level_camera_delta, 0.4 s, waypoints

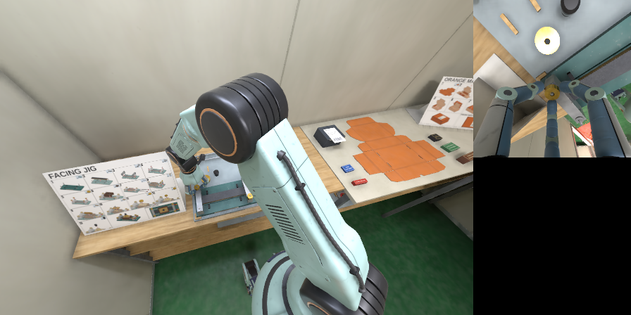R -182 648 334, 0 100 0, 59 0 -81, 30, tips 0 -23 147, 19 11 147, -20 11 147. Base. Camera 734, 0 79 61, 100 0 0

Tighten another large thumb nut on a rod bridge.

R500500500500501500488t500506499i496498500m506497499 B500500500
